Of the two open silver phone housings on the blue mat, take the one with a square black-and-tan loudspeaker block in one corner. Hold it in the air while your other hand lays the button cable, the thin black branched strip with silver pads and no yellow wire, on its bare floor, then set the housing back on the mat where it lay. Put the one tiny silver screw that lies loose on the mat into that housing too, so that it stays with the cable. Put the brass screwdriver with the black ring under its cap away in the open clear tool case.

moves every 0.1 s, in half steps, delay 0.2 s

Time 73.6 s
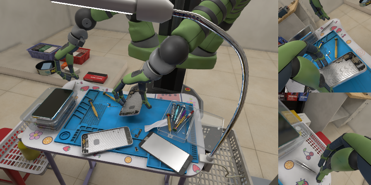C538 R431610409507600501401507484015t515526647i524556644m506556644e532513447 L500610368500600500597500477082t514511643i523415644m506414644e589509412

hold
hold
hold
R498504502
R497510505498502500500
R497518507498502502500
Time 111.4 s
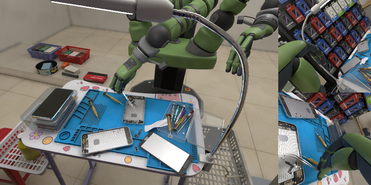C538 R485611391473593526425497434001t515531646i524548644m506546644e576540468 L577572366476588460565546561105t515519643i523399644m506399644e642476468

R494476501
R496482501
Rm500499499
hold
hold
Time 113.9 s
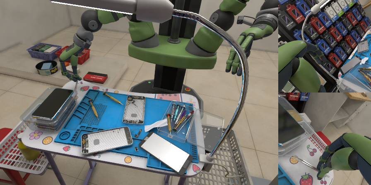C538 R435611409506600502402506484000t515532646i524548644m507546644e539517447 L577572366475588460565546561105t515519643i523399644m506399644e642476469

R481536508
R491526504
R497516503
hold
hold
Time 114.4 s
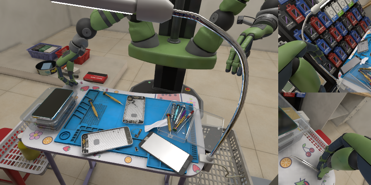C538 R430619411506600501401507485000t515532646i524548644m507546644e530517443 L577572366476588460565546561105t515519643i523399644m506399644e642476469

hold
hold
Rt500502500i500499500m500499500
Rt500499500i500500501m500499500
Ri500501500m500501500
Rt500498500i500502499m500502499
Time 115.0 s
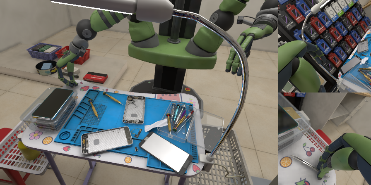C538 R430619411506600501401506485001t515531646i525548644m507547644e530517443 L577572366476588460565546561105t515519643i523399644m506399644e642476469

Rt500498500i500503499m500503499
Rt500497500i500503500m500503500
Rt500494500i500507500m500509500
Rt500496500
Ri499505500
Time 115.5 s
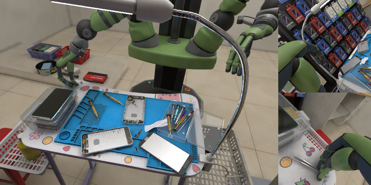C538 R430619411506600501401506485007t515529646i525551644m507550643e530517443 L577572366476588460565546561105t515519643i523399644m506399644e642476469

hold
hold
hold
R498492502t500497500i500502500m500502500
R500482502
R506468499500496500500t500497500
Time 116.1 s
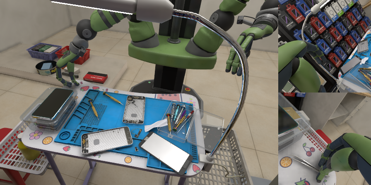C538 R430619411506600501401506485017t515526646i524557644m507558643e530517443 L577572366476588460565546561105t515519643i523399644m506399644e642476469

R517456494500490500500
R536452486500480500500
R555454478500470500500e526454546
R573460470500460500500e526446554
R586466463500454500500
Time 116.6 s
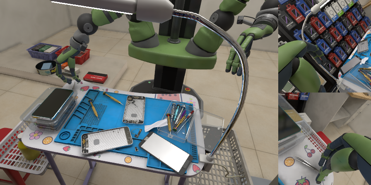C538 R433612409506600501403506478021t515523647i524559644m507559643e533512448 L577572366476588460565546561105t515519643i523399644m506399644e642476469

R592472462500450500500
R594478462498448500500
R592488462498448500500
R590496462497448503500
R588502463497448503500
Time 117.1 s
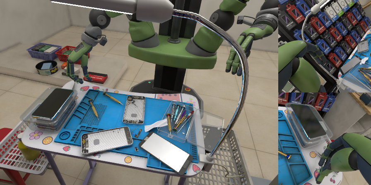C538 R450607402505600503414506449021t515523647i524559644m507559643e535500460 L577572366475588460565546561105t515519643i523399644m506399644e642476468

R587508465497450505500
R579512469497456503500
R570514473497464503500
R555514480496476501500
R540512485498484500500
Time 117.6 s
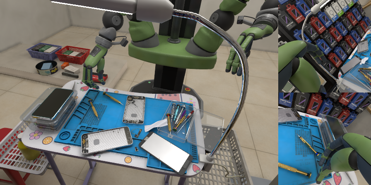C538 R465609396502600503433503426021t515523647i524559644m507559643e525489468 L577572366475588460565546561105t515519643i523399644m506399644e642476468

R523508493
hold
hold
hold
hold
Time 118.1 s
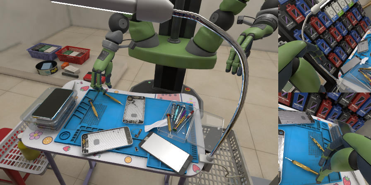C538 R470611394501600502438502421021t515523647i524559644m507559643e521487469 L577572366476588460565546561105t515519643i523399644m506399644e642476468

R500504500
R500512498
R499522496
R499530494498498500500
R499534494
R499532494
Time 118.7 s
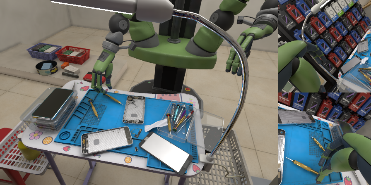C538 R470613393501600502438502421021t515523647i524559644m507559643e518487468 L577572366476588460565546561105t515519643i523399644m506399644e642476468

R500524498
R500516500
R500508500
hold
hold
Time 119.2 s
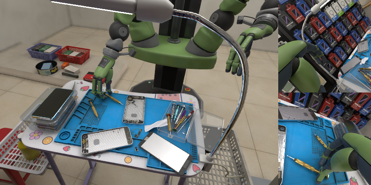C538 R470618392501600501439502421021t515523647i524559644m507559643e510487465 L577572366476588460565546561105t515519643i523399644m506399644e642476468

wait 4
R500500502
hold
hold
hold
Rt500503500i500498500m500498500
Rt500505500i500495500m500495500
hold
Rt500505500i500495500m500495500
